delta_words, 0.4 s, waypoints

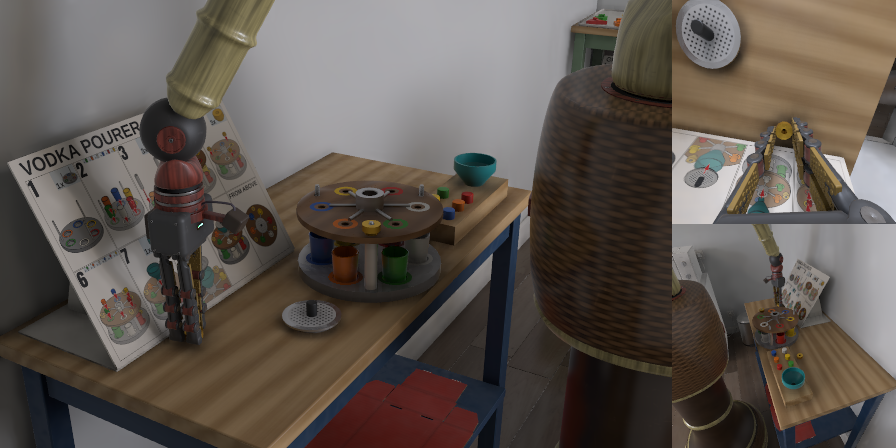R -204 600 1009, 1 100 0, -30 0 -95, 25. Camera 1448, 0 41 91, 100 1 0

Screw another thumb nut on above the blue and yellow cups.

R right 3 up 58 away 4 ccw 4 close 4
